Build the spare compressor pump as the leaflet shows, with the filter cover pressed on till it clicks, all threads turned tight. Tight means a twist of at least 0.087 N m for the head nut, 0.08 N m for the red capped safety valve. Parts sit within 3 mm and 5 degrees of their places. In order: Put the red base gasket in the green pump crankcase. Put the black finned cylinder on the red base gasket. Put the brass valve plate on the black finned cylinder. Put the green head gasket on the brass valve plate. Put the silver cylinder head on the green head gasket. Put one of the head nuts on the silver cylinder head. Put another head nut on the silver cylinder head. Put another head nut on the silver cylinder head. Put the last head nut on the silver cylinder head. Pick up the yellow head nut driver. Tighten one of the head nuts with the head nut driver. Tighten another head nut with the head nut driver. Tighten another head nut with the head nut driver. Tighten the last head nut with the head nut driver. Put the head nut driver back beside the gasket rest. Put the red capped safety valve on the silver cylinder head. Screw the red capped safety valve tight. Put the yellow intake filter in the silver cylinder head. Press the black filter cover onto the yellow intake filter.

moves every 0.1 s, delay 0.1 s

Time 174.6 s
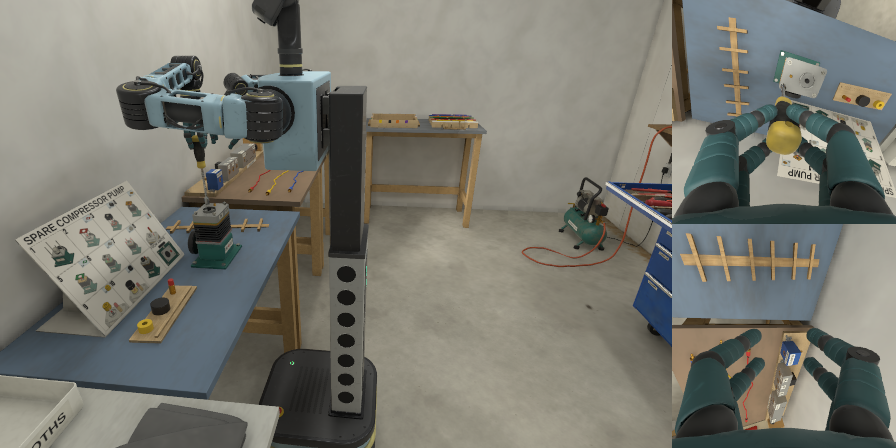C526 R392595624465593514406466492046t518469631i519531631m481531631r481469631e474548660 L391582556500600500515500401009t519510630i519485630m481489630r481514631e390542481

L501510498500485500500t499512501i500489500m500487500r500510500
L500509498500474500500t500507501i500496500m500492500r500505500
L501508498500463500500i500500501m500497501
L501505499501451500500i500502501
L501502499501442501500
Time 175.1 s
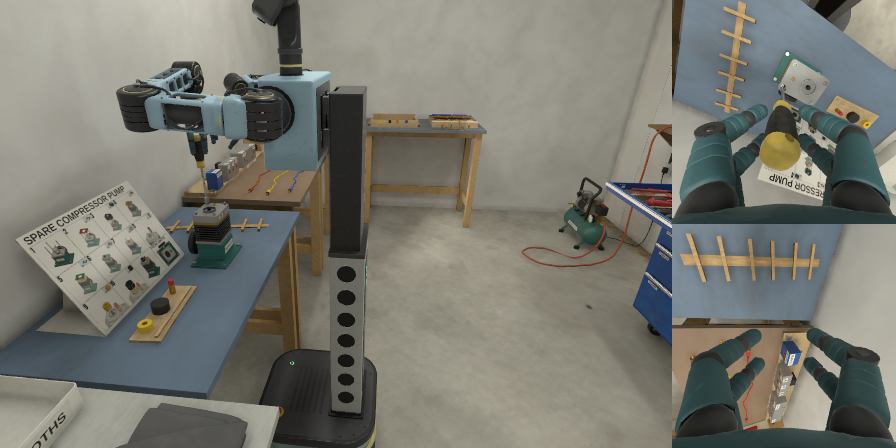C526 R392595624465593514406466492046t518469631i519531631m481531631r481469631e474548660 L391586556501600500542499409031t519523631i519476631m481477631r481523631e390543481

L501500499500436500500i500501500
L501499498500434500500
L501499499500433500500
L501499499500433500500
L501500499500433500500
